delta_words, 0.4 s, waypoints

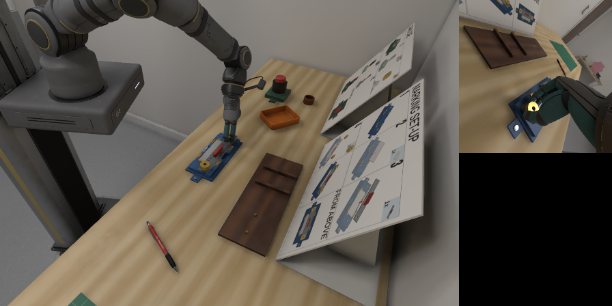R 28 505 638, 1 100 1, -21 1 -98, 18, tips 12 22 105, 17 51 105, 3 54 105. Camera 539, 3 67 74, 100 -4 0

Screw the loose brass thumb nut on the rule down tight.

R left 4 down 1 cw 65 tipleft 1 close 15t501514497i500493498m500495498
